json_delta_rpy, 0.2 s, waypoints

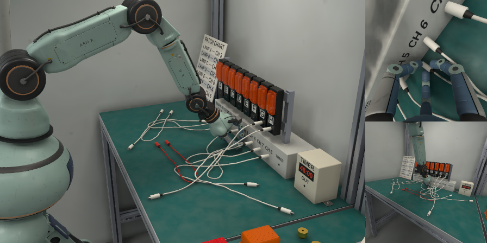R 671 40 19, 65 -5 -76, -76 -8 -64, 18, tips 0 -17 147, 15 9 147, -14 7 146. Base. Camera 23 -1136 681, 32 86 -40, 94 -35 -2

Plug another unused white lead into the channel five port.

{"arm": {"position": {"x": -0.1, "y": 0.1, "z": -0.3}, "grip": 0.15, "thumb": {"thumb_x": 0.0, "thumb_y": -0.2, "thumb_z": 0.0}, "index": {"index_x": 1.4, "index_y": 1.9, "index_z": 0.1}, "middle": {"middle_x": -1.5, "middle_y": 1.4, "middle_z": 0.8}}}
